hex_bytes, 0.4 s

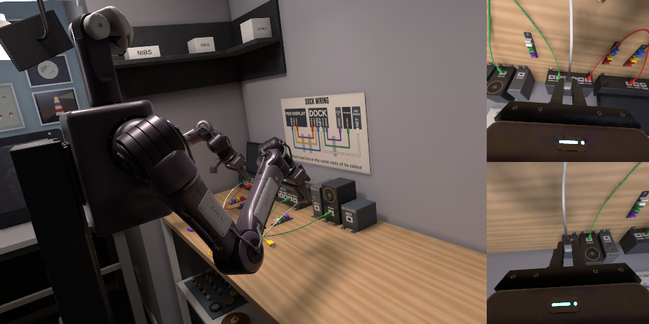R 148 376 1024, 44 86 25, -49 0 87, 15. L -41 376 1351, 46 85 26, -50 0 87, 15. Base. Camera 554, -3 22 98, 99 15 0

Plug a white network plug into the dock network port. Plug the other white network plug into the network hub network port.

77C800A57800800800FFF78D804A61800800800FFF800800800
